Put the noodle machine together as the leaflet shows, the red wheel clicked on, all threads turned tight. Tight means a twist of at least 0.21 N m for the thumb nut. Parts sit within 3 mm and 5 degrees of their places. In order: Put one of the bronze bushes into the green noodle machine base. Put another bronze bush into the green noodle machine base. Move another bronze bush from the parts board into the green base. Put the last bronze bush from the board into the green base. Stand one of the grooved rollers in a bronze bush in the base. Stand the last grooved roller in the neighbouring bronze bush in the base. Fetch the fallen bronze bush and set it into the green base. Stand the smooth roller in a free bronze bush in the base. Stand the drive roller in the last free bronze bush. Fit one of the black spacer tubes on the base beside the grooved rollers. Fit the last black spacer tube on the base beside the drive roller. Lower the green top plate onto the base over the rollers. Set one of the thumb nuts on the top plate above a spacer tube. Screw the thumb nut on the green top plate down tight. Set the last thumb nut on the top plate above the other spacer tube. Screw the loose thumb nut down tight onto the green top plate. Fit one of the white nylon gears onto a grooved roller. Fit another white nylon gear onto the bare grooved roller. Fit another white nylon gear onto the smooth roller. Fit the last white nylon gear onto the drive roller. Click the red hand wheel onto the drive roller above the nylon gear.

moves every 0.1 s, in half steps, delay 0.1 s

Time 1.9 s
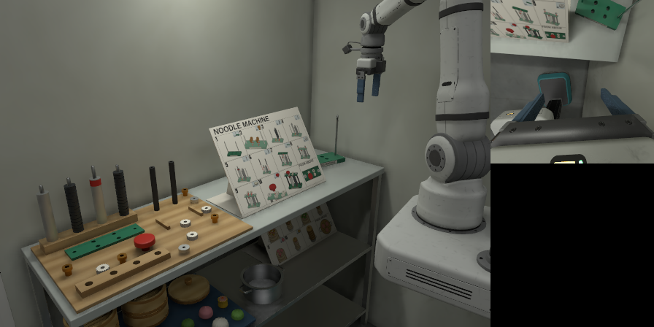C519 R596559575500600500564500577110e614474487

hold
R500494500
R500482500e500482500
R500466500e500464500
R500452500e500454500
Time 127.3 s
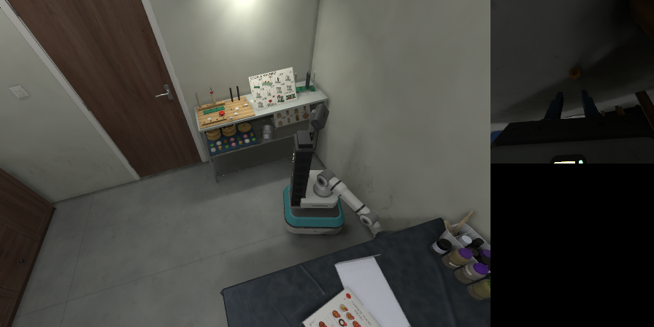C548 R709993348484571432595492469034e682878435

R517526499496498502500
R513528499
R504528500
R500524500
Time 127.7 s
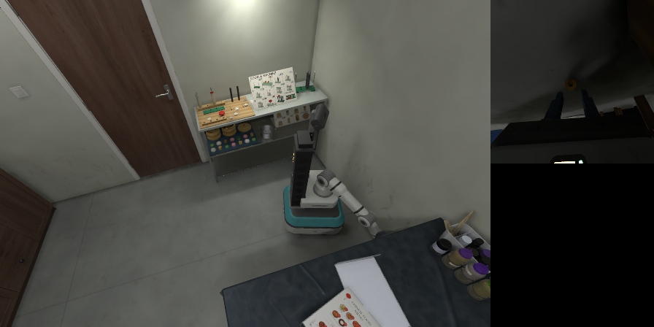C548 R711998348484570431595492470034e682887438

R500520500
R500512500
R500506500
hold
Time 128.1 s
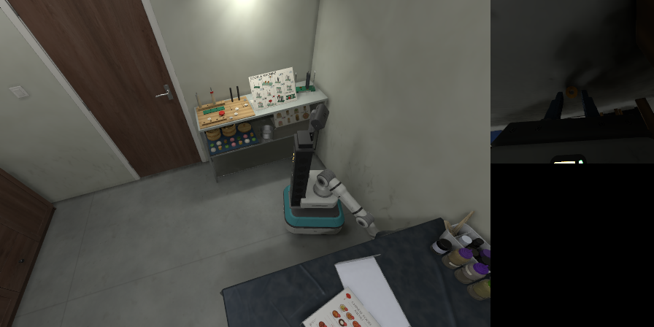C548 R711999348484570431595492470034e681891439

hold
R500500500
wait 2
R500504500
R498508501
hold
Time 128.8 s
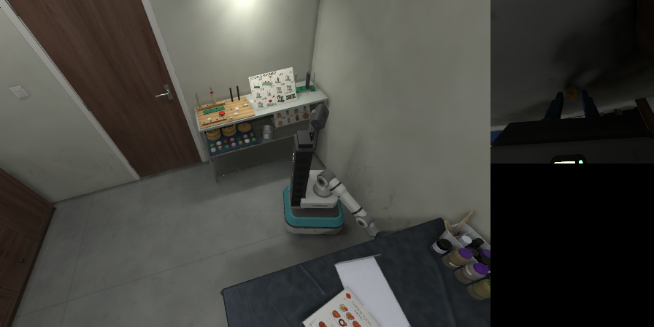C548 R711999348484570431595492470034e680893440

R499502498
hold
R500500500500500500466
hold
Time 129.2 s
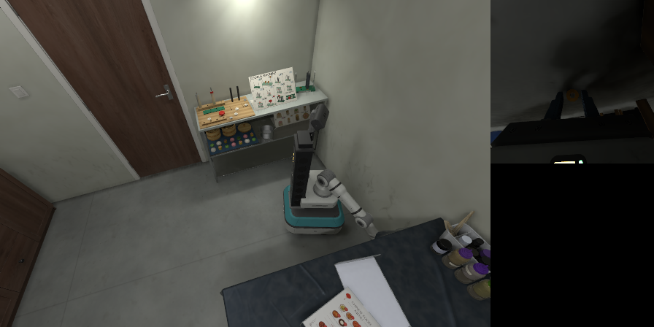C548 R710999348484570431595492470034e680894440

hold
hold
hold
hold
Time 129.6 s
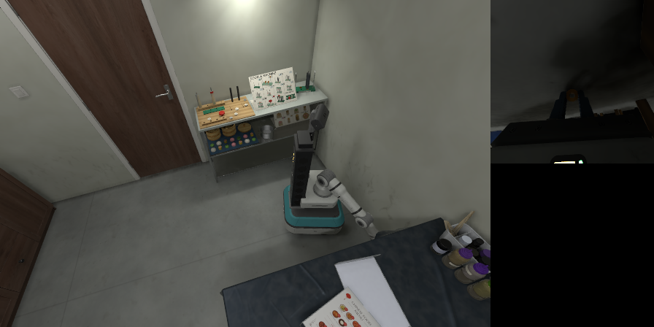C548 R710999348484570431595492470021e680894440

R500494500
R500482500
R497466499
R489454500
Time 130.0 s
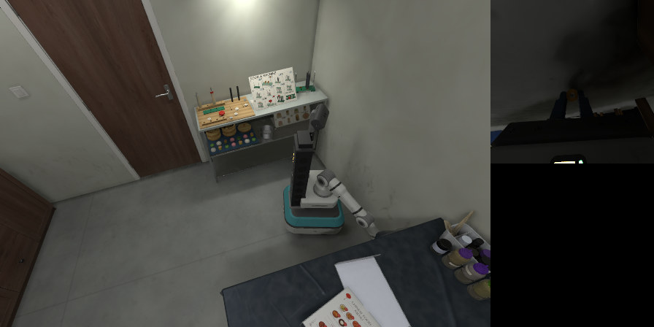C548 R710999348484570430595492470021e681888438

R486460502
R492478501
hold
hold
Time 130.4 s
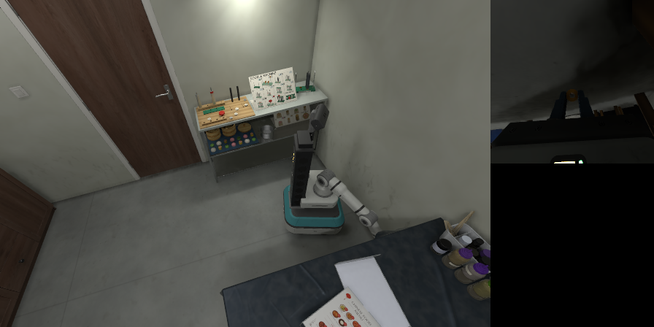C548 R708993348484570431595492470021e682880436

hold
R486498517499506494500
R470494537499514487500
R453486556501524482500
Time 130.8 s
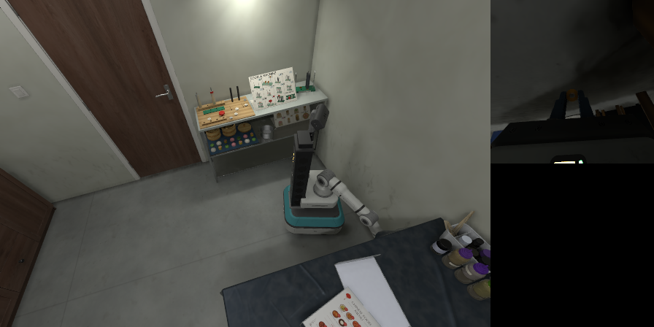C548 R706993352484570431593487466021e683875435

R438480573502534479500
R426472585505540481500
R421466594508542483500
R419458595510542487500
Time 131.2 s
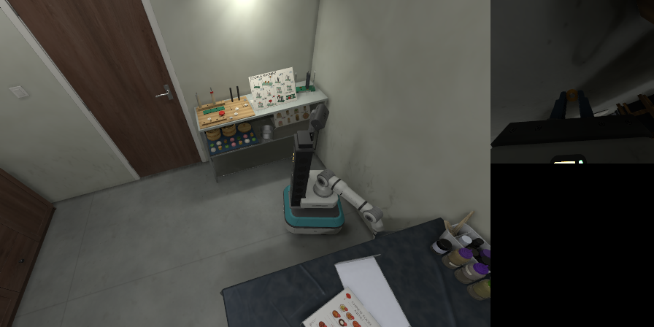C548 R689987371476576439576476440021e683857433

R419452595510542489500
R424446595510544489500
R429442597511546491500
R439436599512546488500
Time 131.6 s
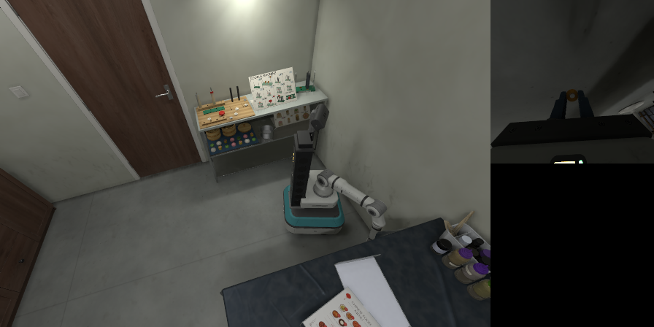C548 R676977389467581452555475420021e682838434

R447430598511546486500
R459420595512546484500
R470414590511546480500
R485404581507548475500
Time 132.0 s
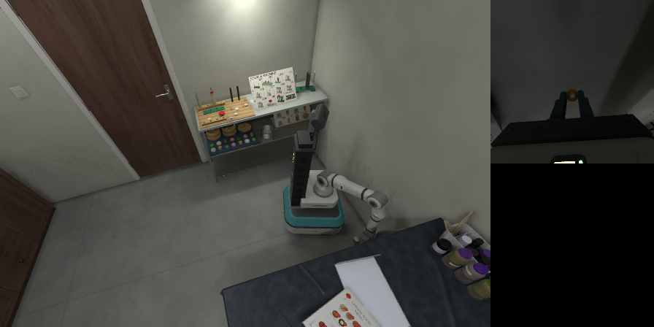C548 R667960408465589470524477406021e678816440

R500396570505550472500
R516388556504548470500
R526384543504548470500
R530382537505546472500
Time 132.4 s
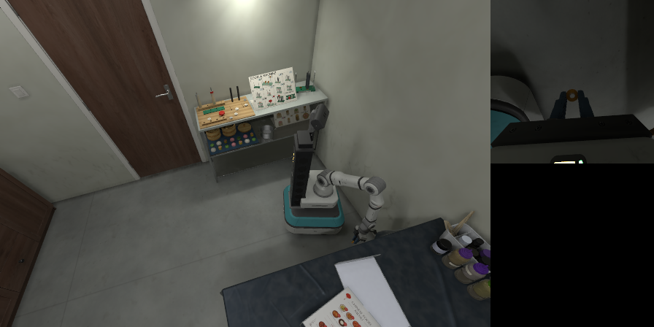C548 R670934422478596483480479404021e668791452

R531382535506544473500
R528380534507542477500
R526380530508542479500
R525378526507542482500
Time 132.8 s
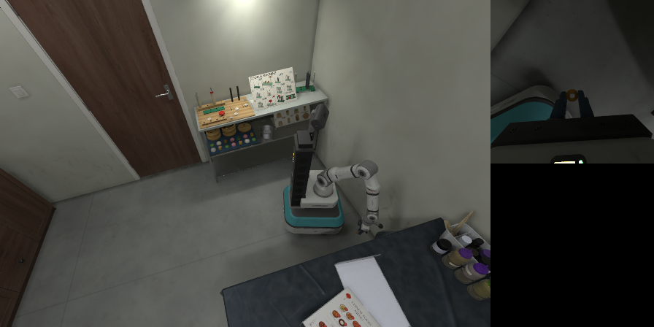C548 R675913428488599491453487413021e655772469

R522378525506540484500
R519378522507536486500
R515382520506534489500
R511396515505530491500
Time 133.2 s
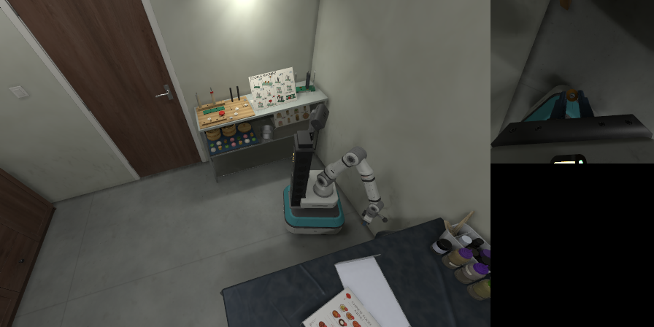C548 R679887433497600497430496428021e642761487

R507412510504526494500
R505432507503520497500
R505450507503514497500
R504474505502508499500
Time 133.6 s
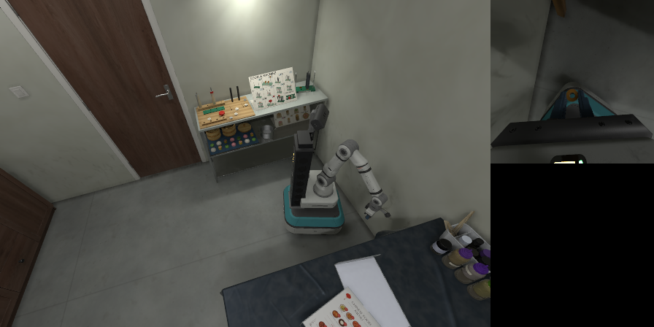C548 R680872435500600500420500440021e635758496

R502490499
hold
R500500500
hold
R500496500
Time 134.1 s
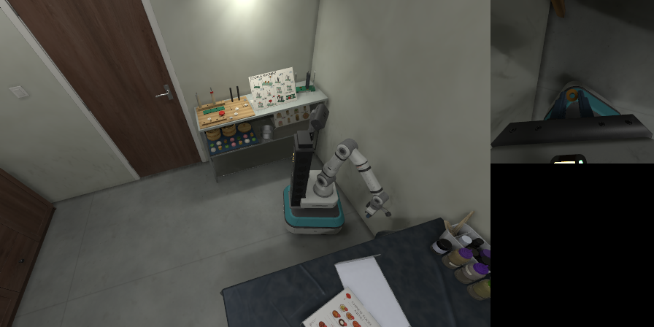C548 R680871435500600500419500441021e635758496

R500490500e498492501
R500484500e500482500
R500478500e501474497
R500472500e500470500
